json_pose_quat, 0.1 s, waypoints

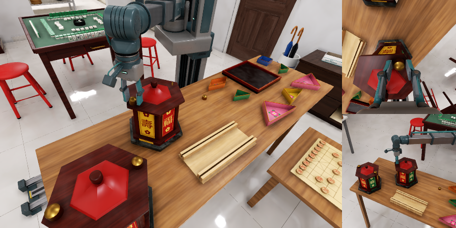R 502 705 218, 0 0 -100, 76 -65 0, 35. Base. Camera 574 1157 577, -31 -65 -69, -92 39 5
{"arm": {"position": [0.502, 0.705, 0.218], "rotation": [0.000, -0.908, -0.418, -0.001], "gripper": 0.035}, "base": [0.000, 0.000, 0.000]}

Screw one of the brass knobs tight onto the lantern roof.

{"arm": {"position": [0.502, 0.706, 0.218], "rotation": [0.000, -0.652, -0.758, 0.000], "gripper": 0.034}}
